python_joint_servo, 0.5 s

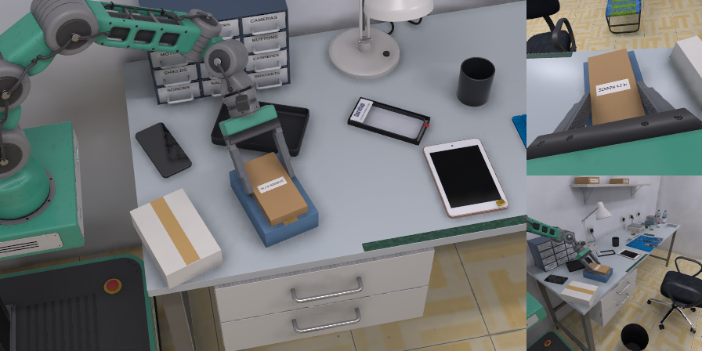R joints -19 18 37 75 59 36 52, 578 -82 71, 18 -67 -72, -97 -26 0, 82. Torso joints 435. Camera 435 -1204 1474, 7 63 -78, 98 -18 -5
arm.servo_j([-0.334, 0.311, 0.643, 1.308, 1.031, 0.628, 0.901])
arm.gripper.move(0.082)
torso.move(0.435)

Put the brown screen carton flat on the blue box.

arm.servo_j([-0.334, 0.310, 0.643, 1.308, 1.031, 0.627, 0.902])
arm.gripper.move(0.097)
